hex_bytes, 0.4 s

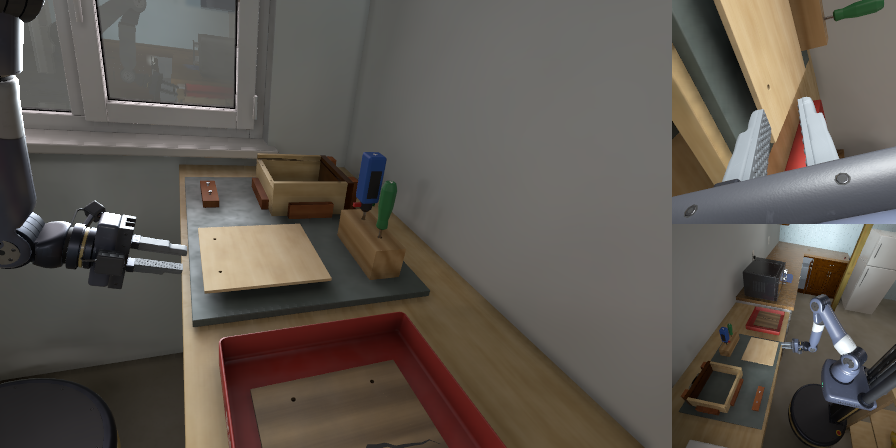R -220 376 546, 91 24 33, 22 -97 10, 26. Base. Camera 454, 6 44 89, 99 -14 0

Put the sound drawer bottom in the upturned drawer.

8466BB94755A814813D6D800800800
